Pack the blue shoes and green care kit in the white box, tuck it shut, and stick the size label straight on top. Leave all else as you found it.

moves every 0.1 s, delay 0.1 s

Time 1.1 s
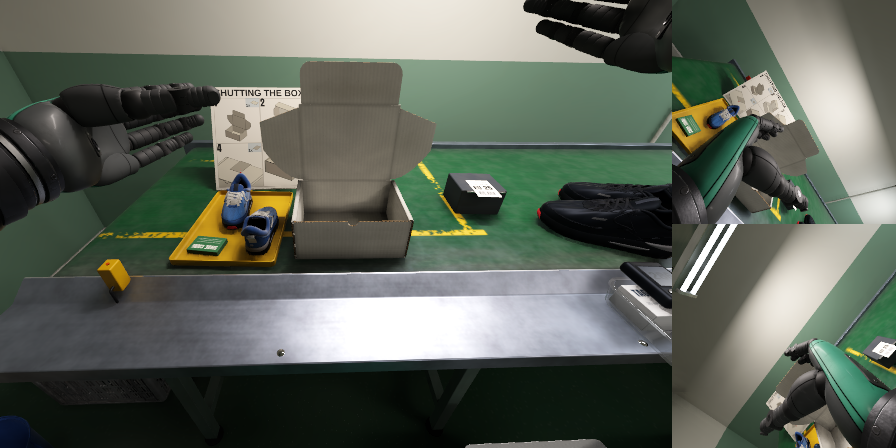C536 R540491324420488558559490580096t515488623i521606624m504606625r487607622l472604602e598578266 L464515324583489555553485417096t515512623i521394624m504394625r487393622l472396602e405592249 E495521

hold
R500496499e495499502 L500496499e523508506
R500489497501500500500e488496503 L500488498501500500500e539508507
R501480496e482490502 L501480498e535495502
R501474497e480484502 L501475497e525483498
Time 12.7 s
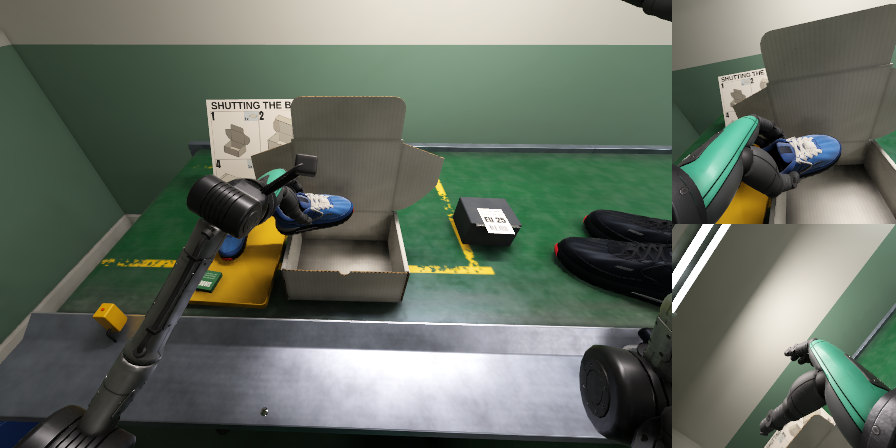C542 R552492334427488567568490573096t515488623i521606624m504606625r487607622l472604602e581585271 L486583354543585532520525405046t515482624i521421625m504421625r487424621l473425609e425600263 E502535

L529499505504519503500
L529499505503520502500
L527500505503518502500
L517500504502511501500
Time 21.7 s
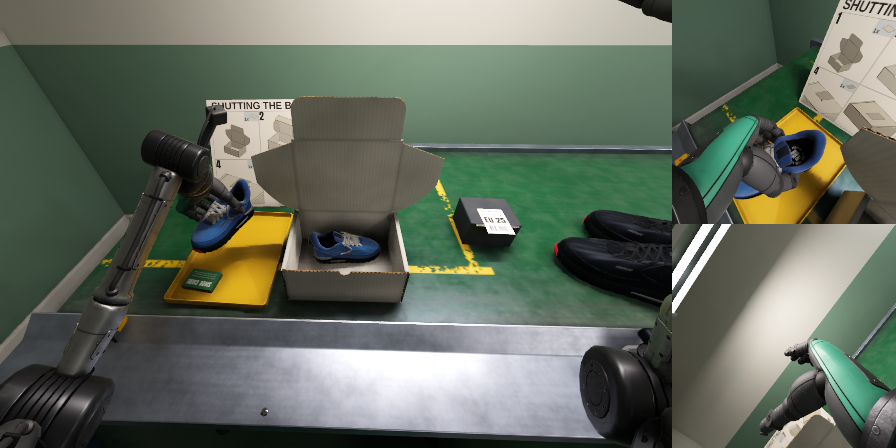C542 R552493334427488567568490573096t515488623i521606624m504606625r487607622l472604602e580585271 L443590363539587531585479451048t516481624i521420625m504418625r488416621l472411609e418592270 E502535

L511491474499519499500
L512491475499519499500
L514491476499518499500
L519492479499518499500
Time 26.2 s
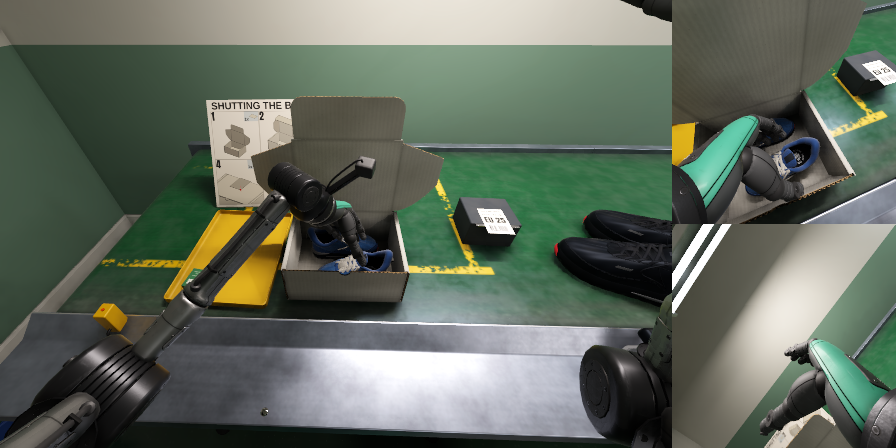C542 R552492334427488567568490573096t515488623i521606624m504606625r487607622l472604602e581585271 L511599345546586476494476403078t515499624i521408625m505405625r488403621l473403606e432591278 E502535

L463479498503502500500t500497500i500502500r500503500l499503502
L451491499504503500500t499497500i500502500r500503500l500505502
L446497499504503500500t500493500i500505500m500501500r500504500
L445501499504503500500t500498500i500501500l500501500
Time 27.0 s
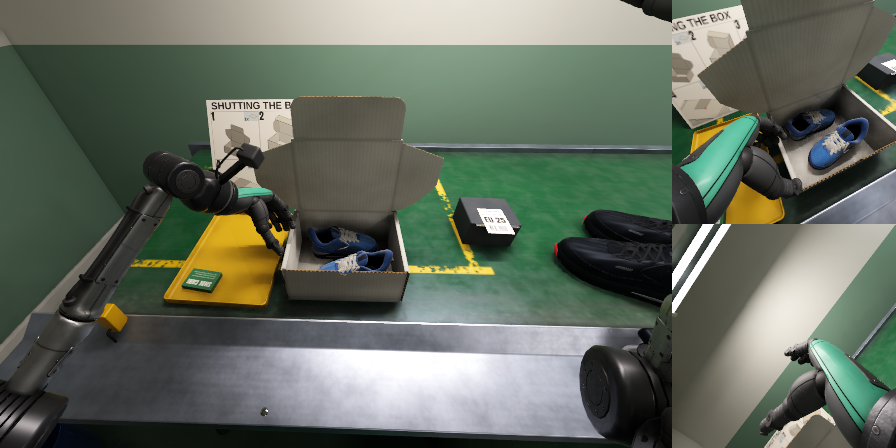C542 R552492334427488567568490573096t515488623i521606624m504606625r487607622l472604602e581585271 L468594345544588483487487402068t515494624i521412626m504410625r488410621l472409608e405589264 E502535

L446513499504503500500m500501500
L447514499504502500500
L448516499504502501500
L448519498504502501500
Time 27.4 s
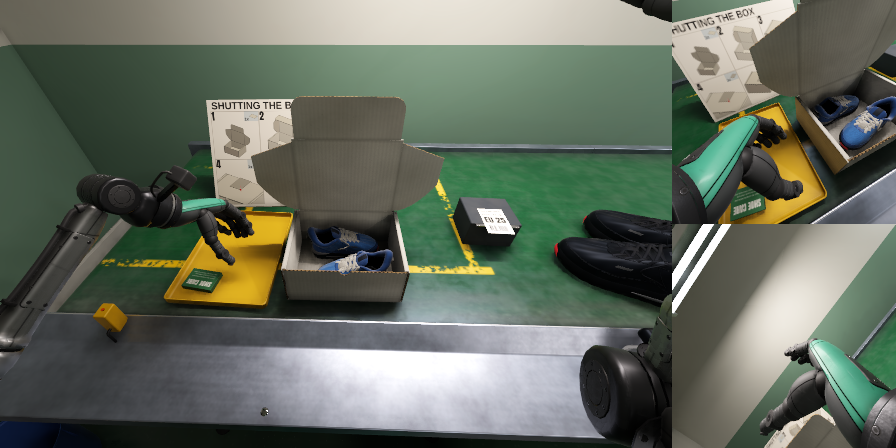C542 R552492334427488567568490573096t515488623i521606624m504606625r487607622l472604602e581585271 L448599345544589487484493402068t515495624i521411626m504411625r488411621l473411609e397588255 E502535

L449520498503502500500
L450522499503502500500
L454522499503502501500
L471514499502501501500
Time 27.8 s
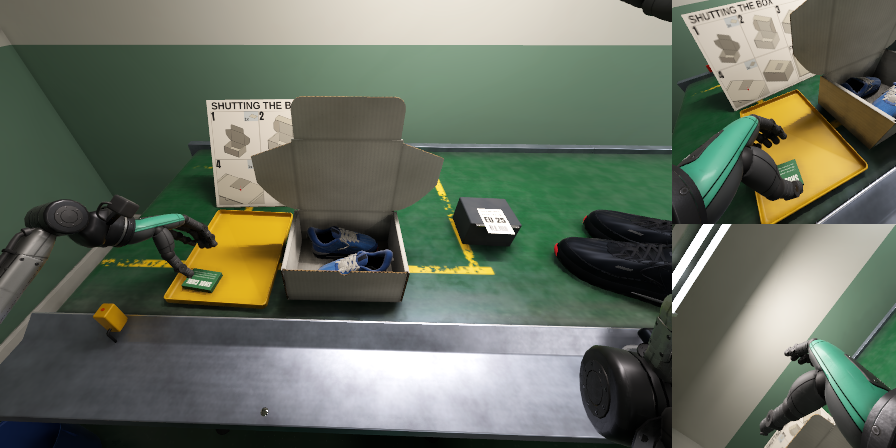C542 R552492334427488567568490573096t515488623i521606624m504606625r487607622l472604602e581585271 L424609345543590490480499402068t515495624i521411626m504411625r488411621l473411609e390586245 E502535

L490505499
hold
hold
hold
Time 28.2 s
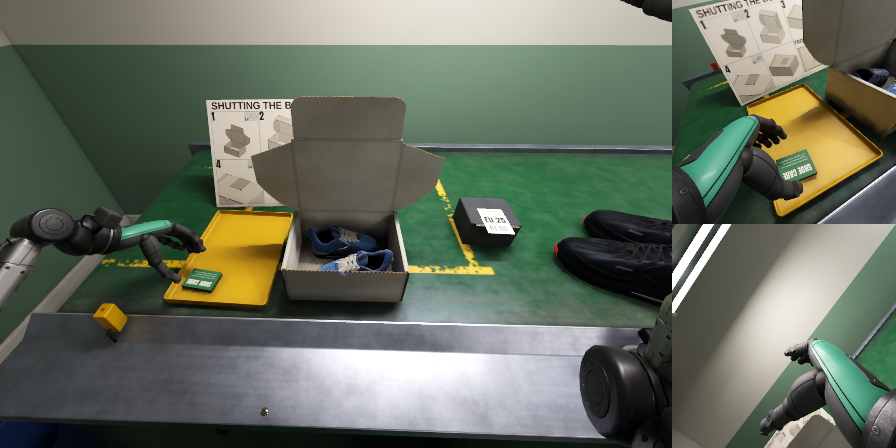C542 R552492334427488567568490573096t515488623i521606624m504606625r487607622l472604602e580585271 L421610345543590491480500402068t515495624i521411626m504411625r488411621l473411609e390586244 E502535

hold
Lt500501500m500501500
Lt500504500i498495500m500512498r500507499l501500500
Lt500510500i496489500m501534481r500531489l502518502
Lt500515499i495488499m502540463r502547466l506543489
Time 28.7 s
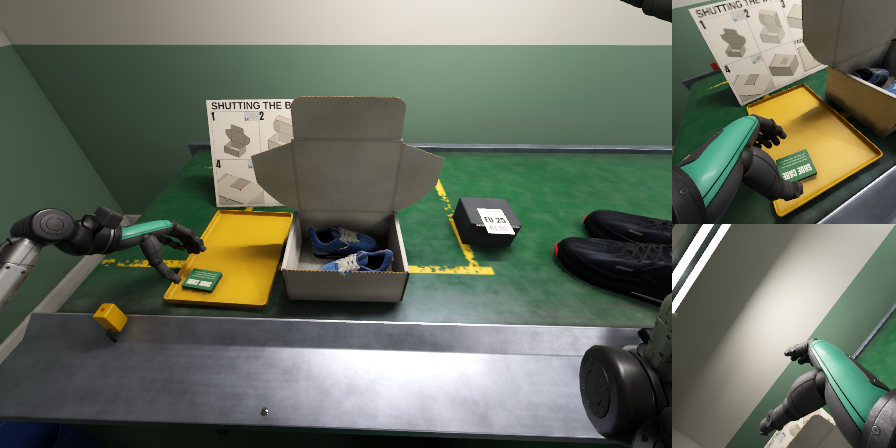C542 R552492334427488567568490573096t515488623i521606624m504606625r487607622l472604602e581585271 L421610345543590491480499402068t515497625i520408626m504418624r488415621l473411609e390586244 E502535

Lt500514498i496489498m502529457r502539450l507550463
Lm501513471r502518457l503530451
Li499496499r501503477l501508466
Lt500501500m500502493l500498486
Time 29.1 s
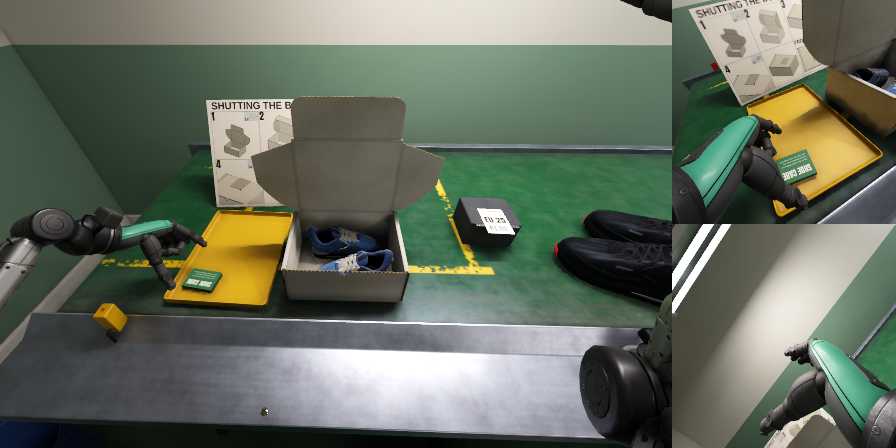C542 R552492334427488567568490573096t515488623i521606624m504606625r487607622l472604602e581585271 L421610345543590491480499402071t515512623i516395624m506456580r490460570l479463569e390586244 E502535

Ll501500497
Ll501500498
L501506500t500490502i500505502l500499497
L504517500500501500500t500488502i500511502l500499497
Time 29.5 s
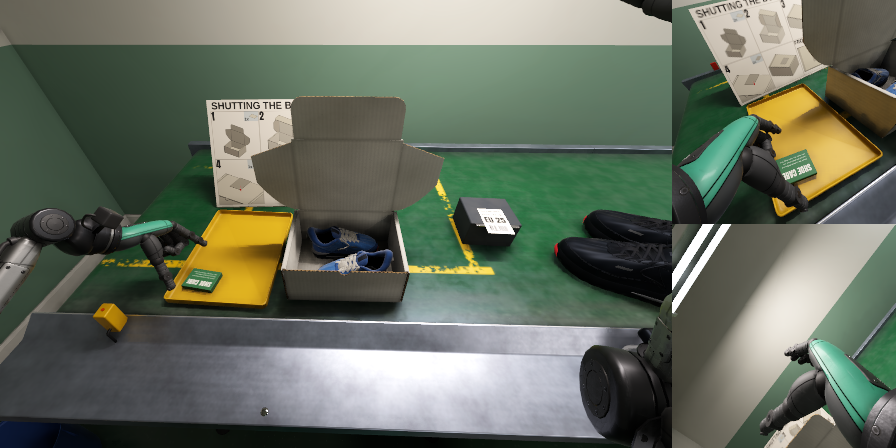C542 R552492334427488567568490573096t515488623i521606624m504606625r487607622l472604602e581585271 L421610345543590491480499402072t515512623i515394624m506457574r490460566l479462562e390586244 E502535

L505525500t500489501i500511501
L504524499t500489500i500512500
L503521499t500491500i500510500
L502519499t500498500i500504500r500500499
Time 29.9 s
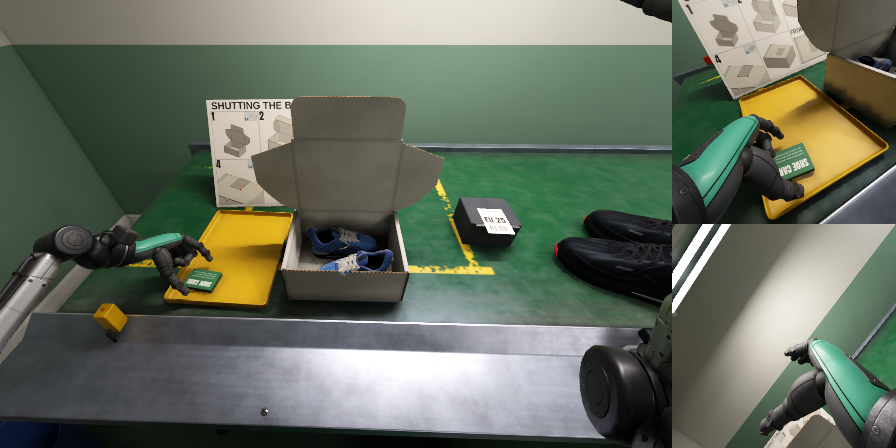C542 R552492334427488567568490573096t515488623i521606624m504606625r487607622l472604602e581585271 L423620345543590490479499402049t515497625i515409625m506457574r490460566l479461560e392589243 E502535

L501514499t500492500i500509500m500500498r500500498l500500498
L501506500t500498500i500502500m500499500r499500500l500499500
L500503500500501500500t500496500i500505500r500499500l500500499
Lt500491500i500511500m500500498r500499498l500500498
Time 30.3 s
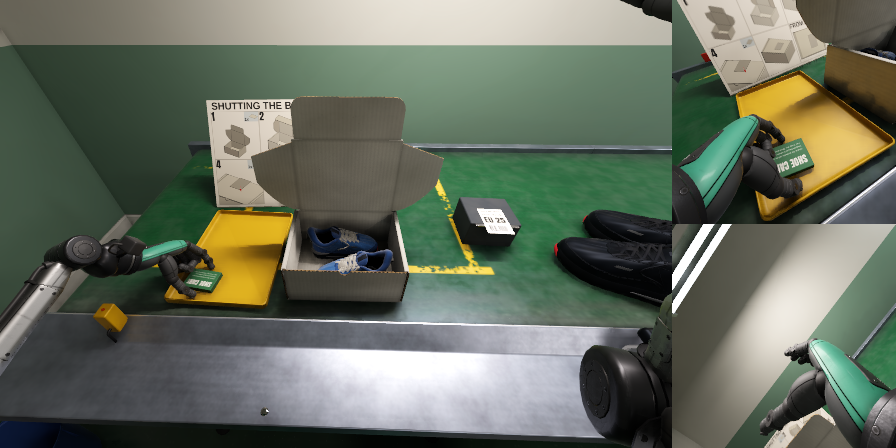C542 R552492334427488567568490573096t515488623i521606624m504606625r487607622l472604602e580585271 L423624345543590491479500402042t516492625i516415625m506456574r490460566l479461559e393590243 E502535

Lt500486499i501515499m500500497r500500497l501500497
Lt499487499i500512499r500500497
L501502499t499487498i500513498m500500497r500500497l501499498
L501500498499499500500t499488498m500500497r500500497l501499498
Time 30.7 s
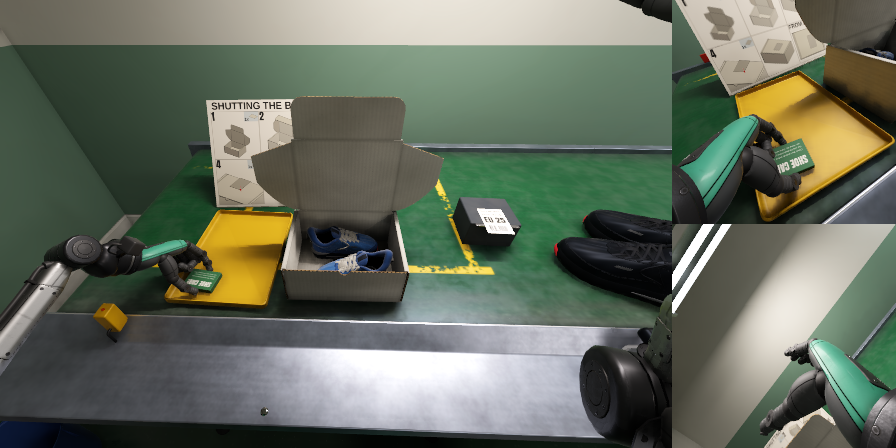C542 R552492334427488567568490573096t515488623i521606624m504606625r487607622l472604602e580585271 L423624345543590491479500402030t517485625i516423625m506456571r490460563l479461556e393590243 E502535

L501499498t500486498i501514498l500500498
L500499499i501515498m500500497r500500497l500500498
L500498500t501486498m500500497l500500498
L500497500
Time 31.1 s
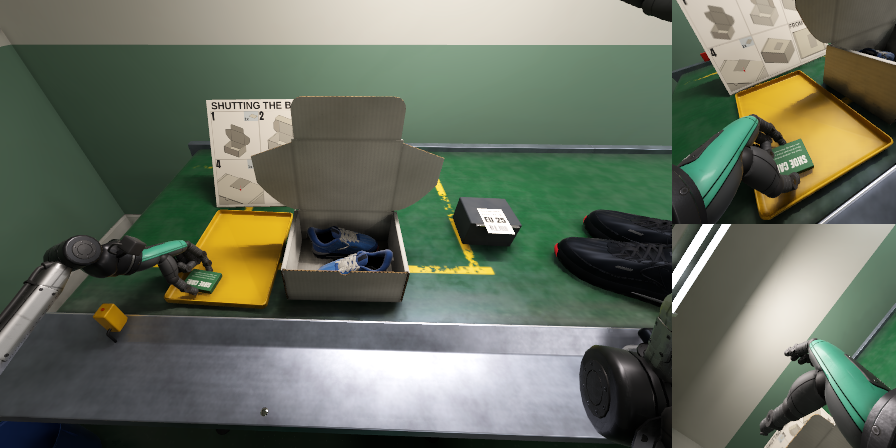C542 R552492334427488567568490573096t515488623i521606624m504606625r487607622l472604602e581585271 L424624345543590490479499402029t516484624i515424625m506456567r490460559l479460553e393590242 E502535

L501485500500499500500m501500497r500499498l500499498
L501467500500497500500
L507457498500495500500
L518458495500494500500m500499498r499499499l500499499e497497499
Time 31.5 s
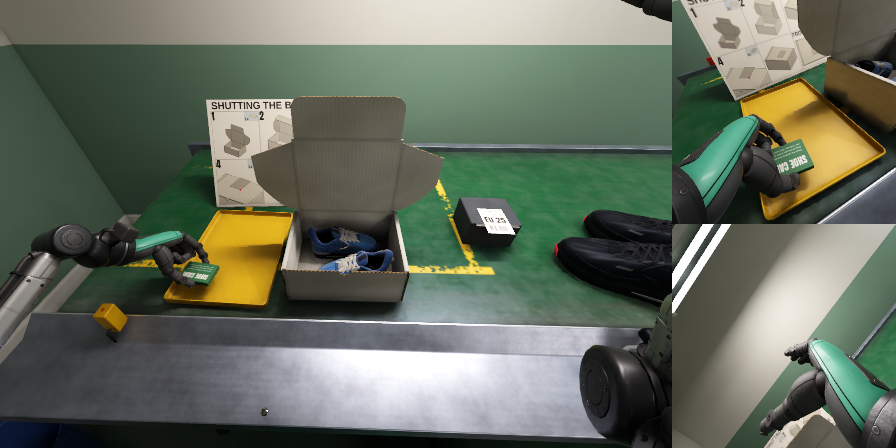C542 R552492334427488567568490573096t515488623i521606624m504606625r487607622l472604602e581585271 L424615345543590492482500402029t516484624i515424625m507456564r490459557l478459552e392589242 E502535

L530465491500493500500
L538471490500493500500
L543475491500493500500r500499499
L545478494500492500500
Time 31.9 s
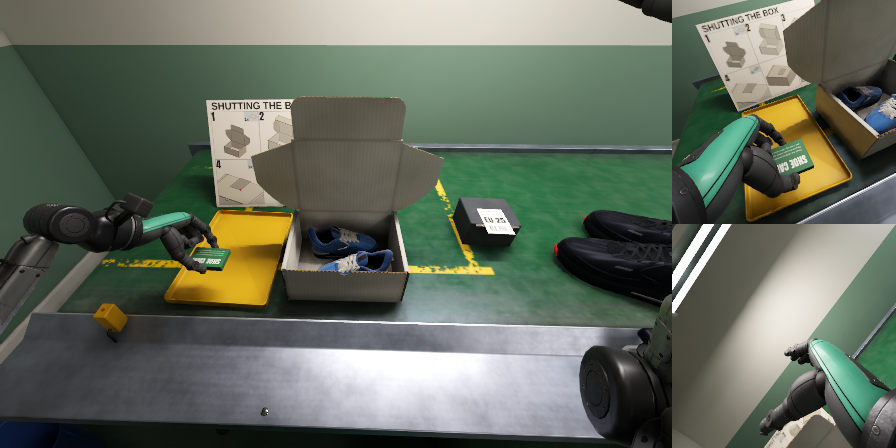C542 R552493334427488567568490573096t515488623i521606624m504606625r487607622l472604602e581585271 L440599341543590497494499400029t516484624i515424625m507455562r490458556l478458551e392589243 E502535

L547481498500492499500
L549484501500492499500
L549487504500492500500
L549490507500492500500
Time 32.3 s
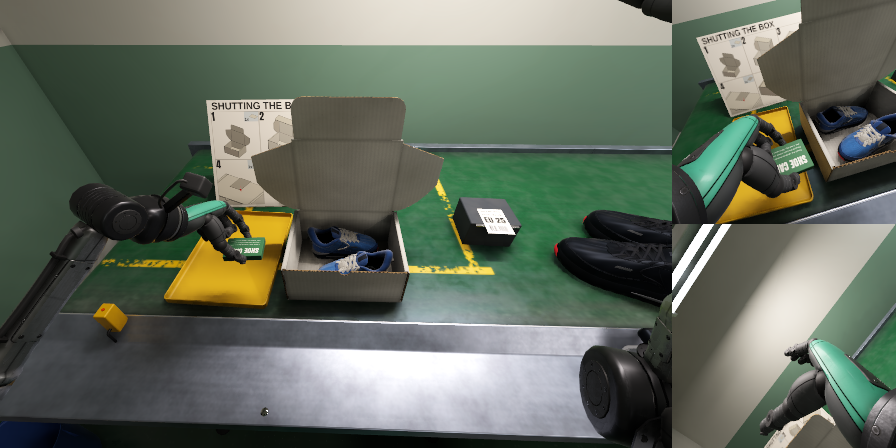C542 R552493334427488567568490573096t515488623i521606624m504606625r487607622l472604602e581585271 L458593340543590502505499400029t516484624i515424625m507455562r490457556l478458551e397591249 E502535

L549493510501492500500
L549497512501492500500
L548500515500492500500
L546504519500492500500
